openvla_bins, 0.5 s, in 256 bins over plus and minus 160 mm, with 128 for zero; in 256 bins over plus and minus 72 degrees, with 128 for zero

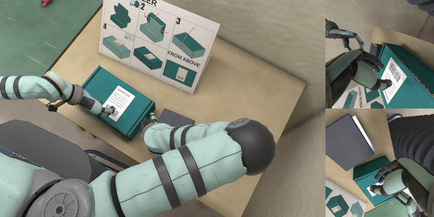R -41 32 923, -3 -68 73, -44 67 60, 16, tips 13 25 105, 17 54 105, 3 54 105. L -196 -7 983, 30 -4 95, -81 -54 23, 32, tips 14 -17 105, 19 -62 106, 3 -62 106. Camera 1050, 1 -32 -95

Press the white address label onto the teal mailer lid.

128 128 128 128 128 128 51 128 128 128 128 128 128 128 128 128 68 68 105 128 125 119 101 128 128 128 127 128 128 128 128 128
